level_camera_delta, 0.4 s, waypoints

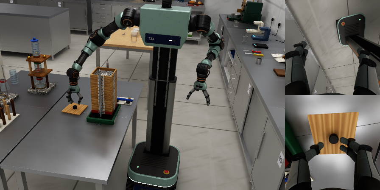R -470 1014 1833, 0 100 0, -96 0 27, 41, tips 0 -32 145, 12 26 146, -12 27 146. L 427 877 1681, 0 100 0, -89 0 46, 126, tips 0 75 145, 12 -74 147, -12 -74 147. Base. Camera 1085, 2 45 89, 100 -4 0

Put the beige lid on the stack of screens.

R500540499500500500505t500499501i500504501m500504501 L500500500500500500500 B500500500
